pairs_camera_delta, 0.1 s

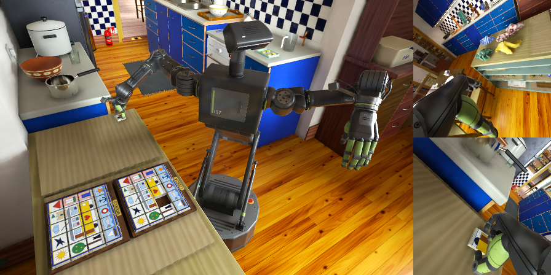R -482 -118 1379, -4 78 62, -62 -51 60, 33, tips 16 14 109, 16 80 110, 6 43 74, -10 40 66, -21 39 60. L 432 46 776, -4 78 62, 32 -58 75, 96, tips 15 12 123, 21 -106 124, 4 -106 125, -13 -107 122, -28 -104 102. Base. Camera 813, 4 -78 -62

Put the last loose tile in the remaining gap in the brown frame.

R: position x=-2 y=+2 z=+4 grip=+1 thumb thumb_x=+0 thumb_y=+0 thumb_z=+0 middle middle_x=+0 middle_y=+0 middle_z=+0 ring ring_x=+0 ring_y=+0 ring_z=+0 little little_x=+1 little_y=+0 little_z=+0 | L: position x=+0 y=+0 z=+0 rotation rx=+0.1 ry=+0.0 rz=+0.0 | base forward=+0 left=+0 turn_left=+0.0
